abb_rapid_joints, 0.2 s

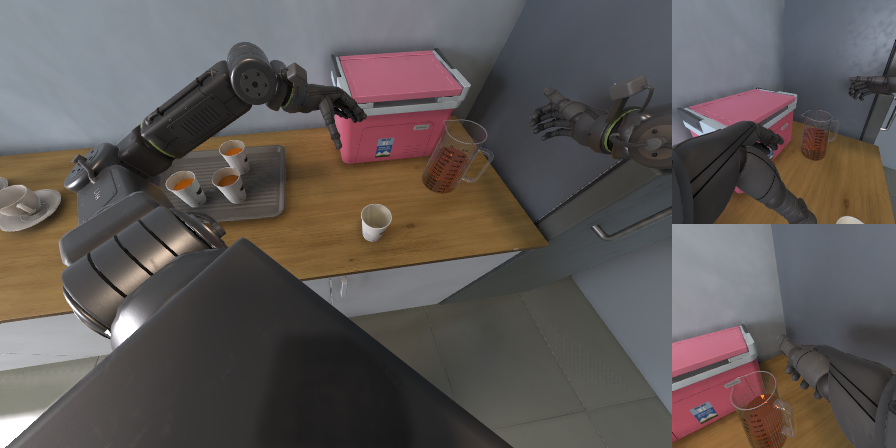R joints 111 31 -117 84 -78 17 -111, 654 -17 264, 2 75 -66, 100 -1 3, 0, tips 54 80 66, 20 67 88, 4 71 93, -11 66 89, -26 58 77. L joints -1 72 17 127 85 -56 52, 460 269 252, 12 -66 -74, -99 -10 -7, 81, tips 13 10 103, 18 -89 104, 3 -90 105, -11 -90 102, -24 -88 86. Torso joints 734. Camera 110 43 540, 43 32 -84, 60 -80 0
T_ROB_R: MoveAbsJ [110.6,30.9,-117.2,84.0,-77.9,17.2,-110.6], vmax, fine, tool0;
T_ROB_R: g_MoveTo 0.0;
T_ROB_R: Set_thumb [54.4,80.3,66.5];
T_ROB_R: Set_index [19.6,67.4,87.7];
T_ROB_R: Set_middle [4.0,70.8,93.1];
T_ROB_R: Set_ring [-11.2,66.2,88.7];
T_ROB_R: Set_little [-26.2,57.8,76.8];
T_ROB_L: MoveAbsJ [-0.7,72.2,16.7,126.8,85.4,-56.3,51.6], vmax, fine, tool0;
T_ROB_L: g_MoveTo 80.6;
T_ROB_L: Set_thumb [12.6,10.3,103.3];
T_ROB_L: Set_index [17.7,-89.0,104.3];
T_ROB_L: Set_middle [3.3,-89.5,105.3];
T_ROB_L: Set_ring [-10.6,-90.1,102.1];
T_ROB_L: Set_little [-23.7,-87.9,85.8];
Set_torso [733.7];

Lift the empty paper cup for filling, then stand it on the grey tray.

T_ROB_R: MoveAbsJ [114.9,25.3,-136.2,84.6,-65.4,-7.7,-108.2], vmax, fine, tool0;
T_ROB_R: Set_thumb [53.8,80.7,66.8];
T_ROB_R: Set_middle [4.0,70.6,93.1];
T_ROB_R: Set_ring [-11.2,66.2,88.6];
T_ROB_R: Set_little [-26.2,57.7,76.8];
T_ROB_L: MoveAbsJ [-7.6,62.3,19.1,129.5,80.6,-51.7,53.2], vmax, fine, tool0;
